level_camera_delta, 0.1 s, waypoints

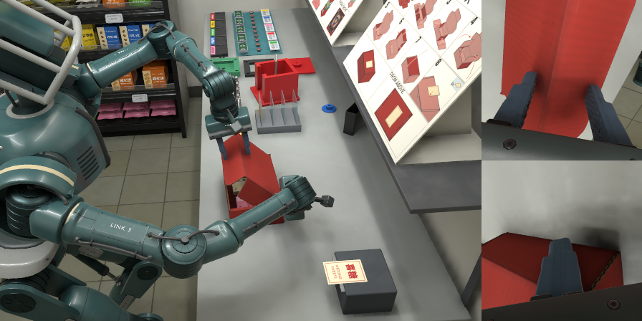R 92 852 880, -8 76 64, 8 65 -76, 0. L -39 725 948, 16 99 2, -98 16 -12, 52. Base. Camera 889, -2 62 78, 100 4 0

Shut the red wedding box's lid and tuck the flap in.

R494500499 L503517501502500479499 B500500500
